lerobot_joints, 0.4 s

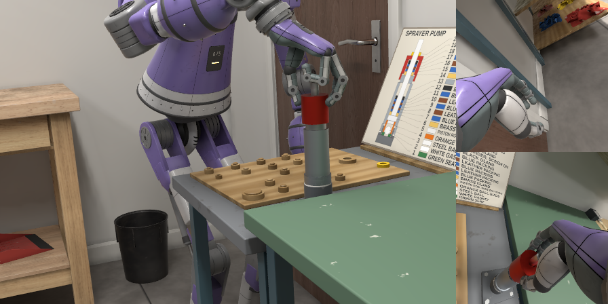R joints 92 43 -51 71 75 -69 -15, 649 -249 974, -1 -1 -100, 83 56 -1, 40, tips 14 20 124, 24 75 125, 6 74 125, -10 40 63. L joints 17 30 -59 48 -91 -26 151, 197 276 435, 0 0 -100, -100 1 0, 34, tips 15 -22 124, 21 -72 125, 4 -71 126, -12 -72 122. Torso joints 429. Base. Camera 1365 -990 1121, -78 59 -22, 62 78 -7
{"right_j1.pos": 92.4, "right_j2.pos": 42.5, "right_j3.pos": -51.2, "right_j4.pos": 70.9, "right_j5.pos": 75.0, "right_j6.pos": -68.9, "right_j7.pos": -15.5, "right_grip.pos": 41, "right_thumb_x.pos": 14.2, "right_thumb_y.pos": 20.2, "right_thumb_z.pos": 123.9, "right_index_x.pos": 24.1, "right_index_y.pos": 75.4, "right_index_z.pos": 125.2, "right_middle_x.pos": 6.4, "right_middle_y.pos": 74.4, "right_middle_z.pos": 125.0, "right_ring_x.pos": -9.9, "right_ring_y.pos": 40.1, "right_ring_z.pos": 63.3, "left_j1.pos": 17.0, "left_j2.pos": 30.1, "left_j3.pos": -58.6, "left_j4.pos": 47.9, "left_j5.pos": -91.1, "left_j6.pos": -25.6, "left_j7.pos": 150.8, "left_grip.pos": 36, "left_thumb_x.pos": 15.2, "left_thumb_y.pos": -22.3, "left_thumb_z.pos": 124.4, "left_index_x.pos": 21.0, "left_index_y.pos": -71.8, "left_index_z.pos": 125.3, "left_middle_x.pos": 4.1, "left_middle_y.pos": -71.4, "left_middle_z.pos": 125.6, "left_ring_x.pos": -12.4, "left_ring_y.pos": -72.1, "left_ring_z.pos": 121.6, "t1.pos": 429.1, "forward.pos": 0.0, "left.pos": 0.0, "turn_left.pos": 0.0}

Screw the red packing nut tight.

{"right_j1.pos": 91.5, "right_j2.pos": 40.6, "right_j3.pos": -55.4, "right_j4.pos": 85.0, "right_j5.pos": 41.4, "right_j6.pos": -81.1, "right_j7.pos": 48.8, "right_grip.pos": 26, "right_thumb_x.pos": 16.9, "right_thumb_y.pos": 39.4, "right_thumb_z.pos": 119.3, "right_index_x.pos": 22.9, "right_index_y.pos": 62.3, "right_index_z.pos": 123.2, "right_middle_x.pos": 5.6, "right_middle_y.pos": 63.1, "right_middle_z.pos": 122.3, "right_ring_x.pos": -9.9, "right_ring_y.pos": 40.1, "right_ring_z.pos": 58.5, "left_j1.pos": 17.1, "left_j2.pos": 30.1, "left_j3.pos": -58.6, "left_j4.pos": 47.8, "left_j5.pos": -91.2, "left_j6.pos": -25.6, "left_j7.pos": 151.0, "left_grip.pos": 36, "left_thumb_x.pos": 14.8, "left_thumb_y.pos": -22.5, "left_thumb_z.pos": 124.9, "left_index_x.pos": 20.9, "left_index_y.pos": -71.2, "left_index_z.pos": 125.4, "left_middle_x.pos": 4.1, "left_middle_y.pos": -71.5, "left_middle_z.pos": 125.6, "left_ring_x.pos": -12.5, "left_ring_y.pos": -72.5, "left_ring_z.pos": 121.7, "t1.pos": 429.2, "forward.pos": -0.1, "left.pos": 0.0, "turn_left.pos": 0.0}
